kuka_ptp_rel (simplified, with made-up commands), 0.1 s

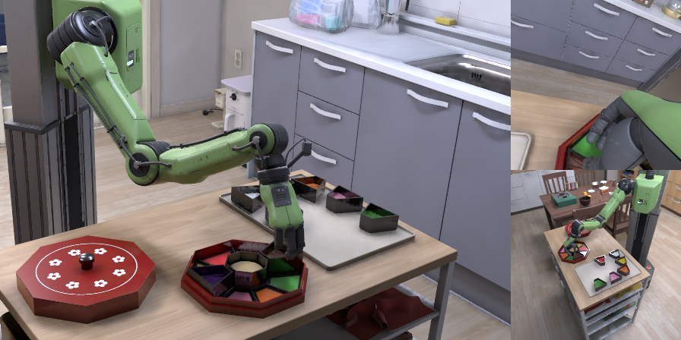R joints 42 20 75 -96 51, 638 -354 74, 2 23 -97, 52 -84 -19, 17, tips 15 31 125, 23 62 125, 6 63 125, -10 40 66. Torso joints 666. Base. Camera 907 -1618 788, -25 89 -39, 96 29 5

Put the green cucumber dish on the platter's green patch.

PTP_REL {A1 1.35, A2 -0.10, A3 -3.06, A4 2.74, A5 4.07}
